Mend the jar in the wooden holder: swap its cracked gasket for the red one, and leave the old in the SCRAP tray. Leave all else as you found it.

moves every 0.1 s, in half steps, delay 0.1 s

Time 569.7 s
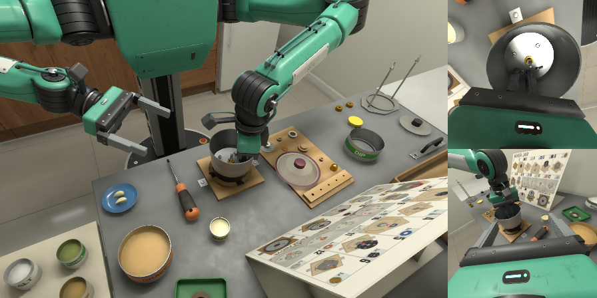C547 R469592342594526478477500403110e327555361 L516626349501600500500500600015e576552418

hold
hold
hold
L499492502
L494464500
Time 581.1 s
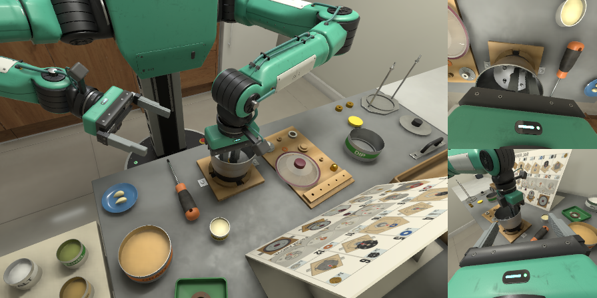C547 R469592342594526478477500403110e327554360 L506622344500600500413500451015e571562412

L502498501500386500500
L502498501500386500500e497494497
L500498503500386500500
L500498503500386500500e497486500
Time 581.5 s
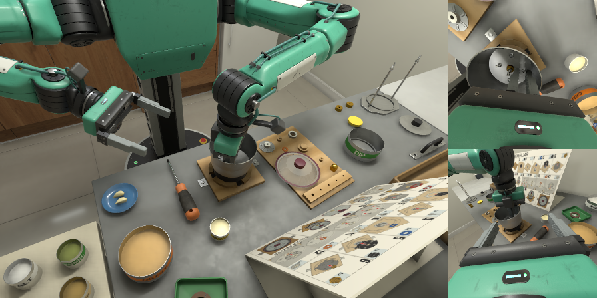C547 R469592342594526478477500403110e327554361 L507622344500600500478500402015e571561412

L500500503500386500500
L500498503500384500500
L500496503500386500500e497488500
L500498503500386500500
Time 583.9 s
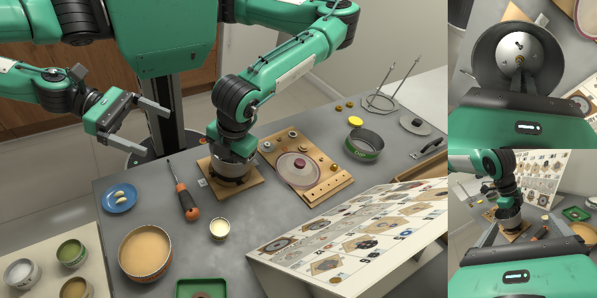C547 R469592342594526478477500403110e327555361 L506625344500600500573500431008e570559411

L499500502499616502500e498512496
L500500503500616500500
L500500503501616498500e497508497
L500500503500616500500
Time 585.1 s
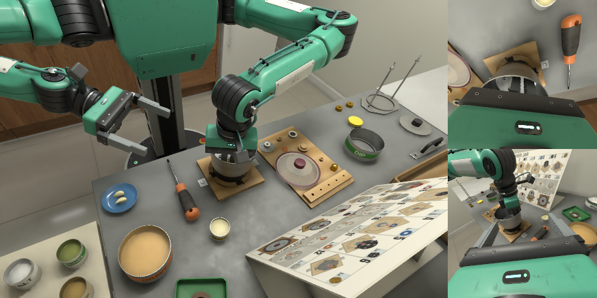C547 R469592342594526478477500403110e327555361 L506625344500600500401500513008e571565411

L502498504500546500507
L502500504
hold
L500492503
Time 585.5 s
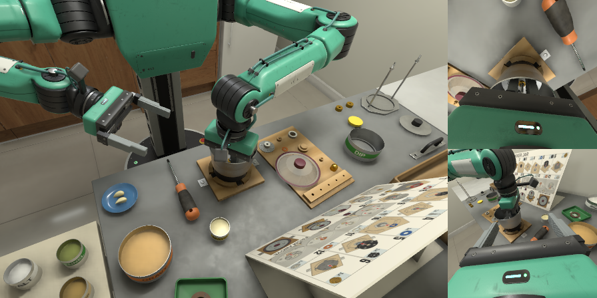C547 R469592342594526478477500403110e327554360 L506625344500600500410500543015e571565411

L500480506
L502478507500474500500e500484503
L502488504500430500500e499486502
L500496503500398500500e499490502
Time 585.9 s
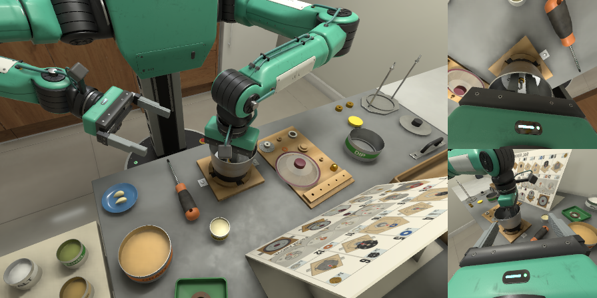C547 R469592342594526478477500403110e327554360 L506623344500600500407500537015e571563411

L500498503500388500500
L500498503500386500500
L502496501498386499500e497494497
L502498501498384499500
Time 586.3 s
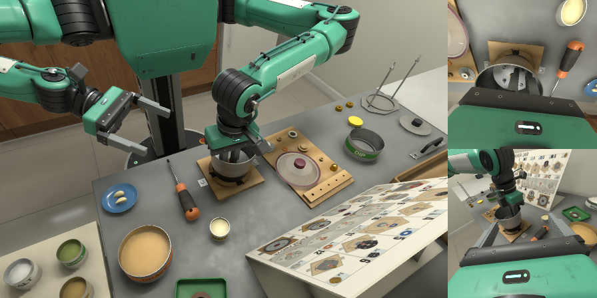C547 R469592342594526478477500403110e327554361 L506622344500600501413500451015e571562412

L500498503500384500500e497488500
L500500503500386500500
L500496503500386500500
L500498503500386500500e497492497
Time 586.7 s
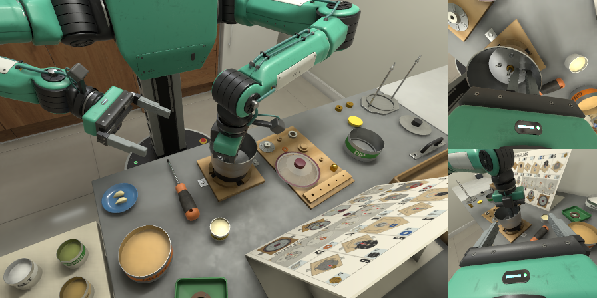C547 R469592342594526478477500403110e327555361 L506622344500600500468500405015e571560412

L502498501500386500500
L500498503500386500500e496486499
L500500503500386500500
L500498503500384500500
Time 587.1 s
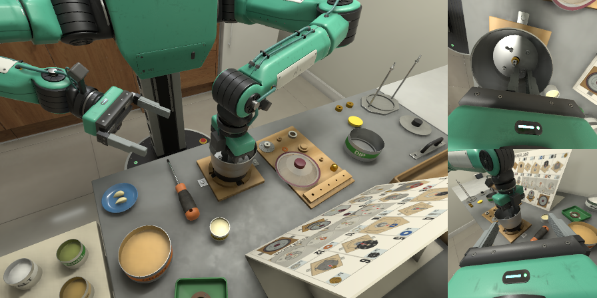C547 R469592342594526478477500403110e327554360 L506622344500600500557500418015e571557412

L500498503500384500500e496488499
L500498503500386500500
L500496503500386500500e496482502
L502504501500410500500
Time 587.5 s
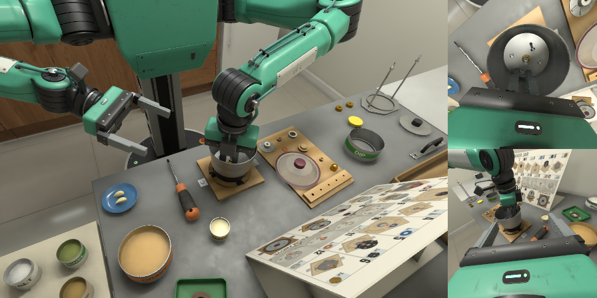C547 R469592342594526478477500403110e327554360 L506622344500600500597500478015e570555412

L501516498500454500500
L498518499
L500510500
hold
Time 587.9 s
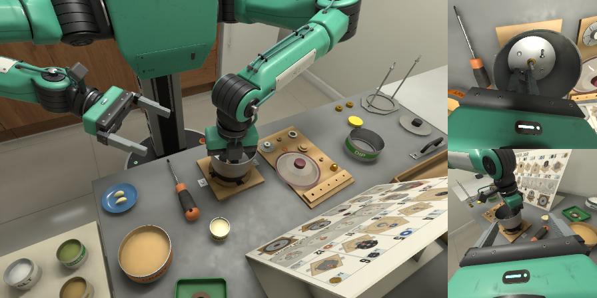C547 R469592342594526478477500403110e327554361 L506625344500600500598500519015e569554412

hold
hold
hold
L500500503498500499485
hold
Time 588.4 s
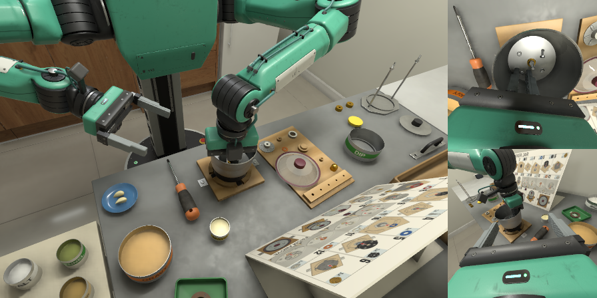C547 R469592342594526478477500403110e327555361 L506625344500600500598500519015e569554411

hold
hold
L502500501500526500500
L502500501500570500500
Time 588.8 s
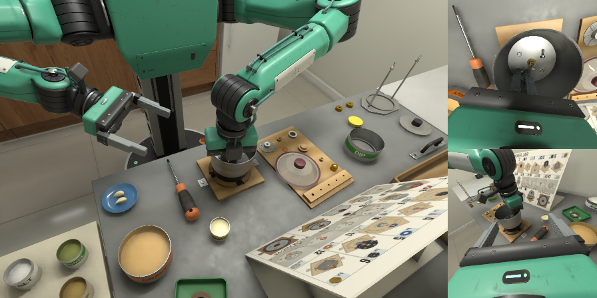C547 R469592342594526478477500403110e327555361 L506625344500600500599500517008e569554411

L502500501500602500500e503512500
L502500501500614500500
L500500503500616500500
L500500503500614500500e501514498
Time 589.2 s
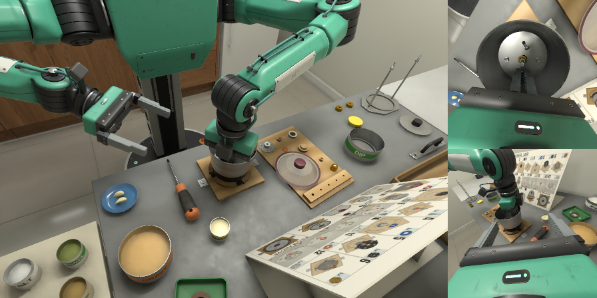C547 R469592342594526478477500403110e327554361 L506625344500600500590500456008e570557411

L500498503500614500500
L500498503500616500500
L500500503500614500500e498512496
L500500503501614498500
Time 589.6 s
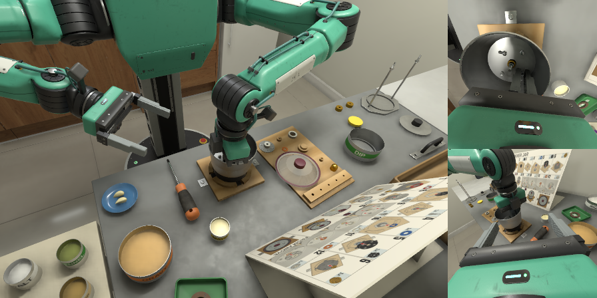C547 R469592342594526478477500403110e327555361 L506625344500600500518500402008e571560411

L500498503501616498500
L500500503500616500500e498508499
L500498503500614500500
L502500504501616498500
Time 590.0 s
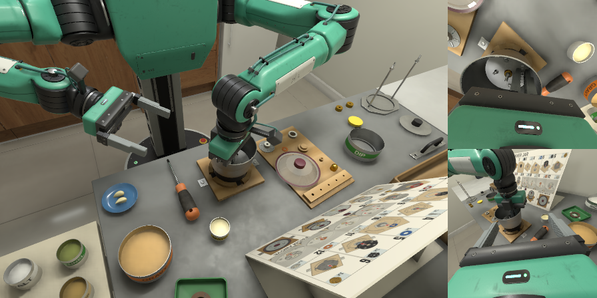C547 R469592342594526478477500403110e327555361 L506625343499600499439499421008e571561411

L503500505503616497500e495512493
L503500505501616498500
L503500505500616497500e498502499
L503500503500616497500
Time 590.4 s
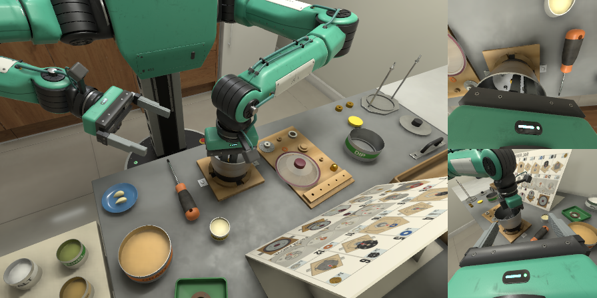C547 R469592342594526478477500403110e327554360 L506625344499600500400499492008e571564411

L500498503501590498510
L500498503500544500507
L502498501500512500500
hold
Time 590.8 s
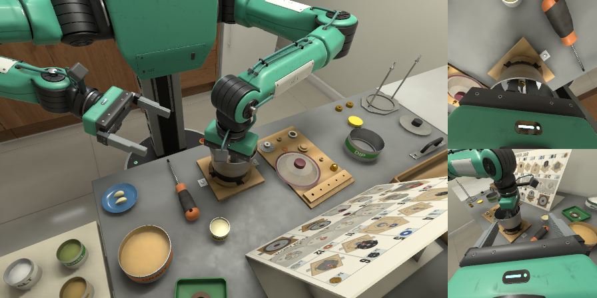C547 R469592342594526478477500403110e327554361 L506625344500600500409500542015e571565411

L502492504
L502480507
L502478507498474499500
L502488504500430500500e500484503
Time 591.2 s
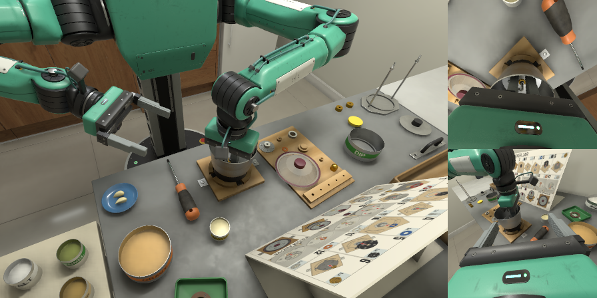C547 R469592342594526478477500403110e327555361 L506623344500600500409500541015e571564411

L500496503500398500500
L500498503500388500500
L500498503500386500500e497496497
L500498503500386500500
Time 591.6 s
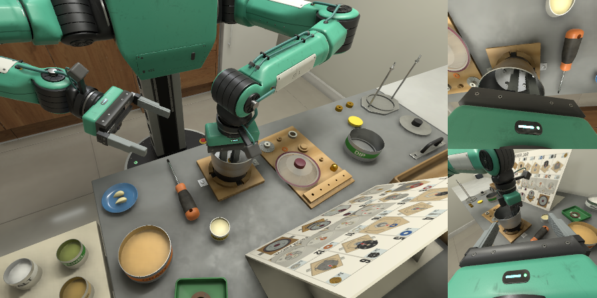C547 R469592342594526478477500403110e327555361 L506622344500600501405500470015e571562412

L502498501498386499500e497488500
L500500503498384499500
L500498503500386500500e499488502
L500498503500386500500
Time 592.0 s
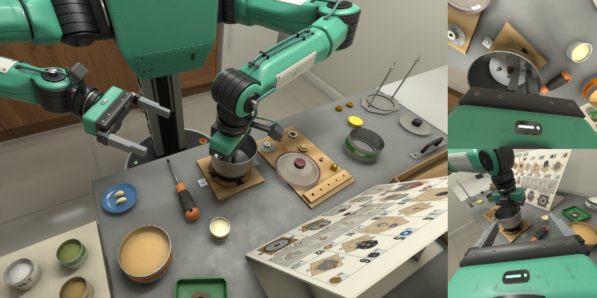C547 R469592342594526478477500403110e327555361 L506622344500600500459500409015e571559412

L502498501500386500500
L500498503500386500500e497490500
L500498503500384500500
L500498503500386500500
